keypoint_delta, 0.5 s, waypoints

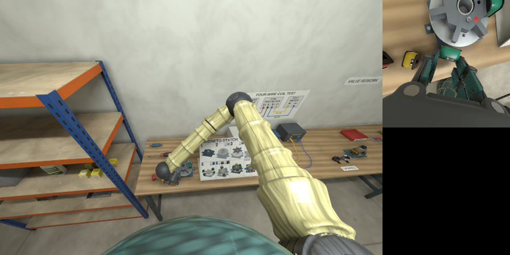R -107 814 404, 13 95 27, 91 -1 -42, 39. Base. Camera 878, 0 66 75, 100 0 0

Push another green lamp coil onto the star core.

R507499513508500496491501504 B500500500
